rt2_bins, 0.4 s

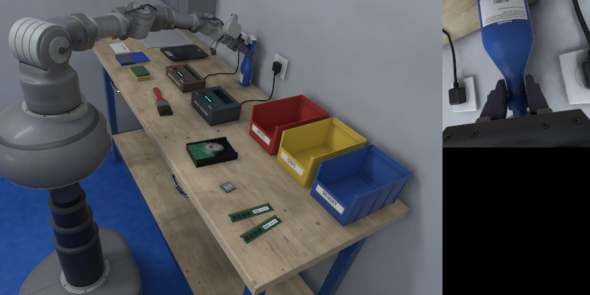R 849 219 1063, 82 -26 -51, 30 95 0, 32. Camera -19 -933 1611, 45 66 -60, 86 -50 10

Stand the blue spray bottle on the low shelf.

0 92 127 185 128 128 127 254
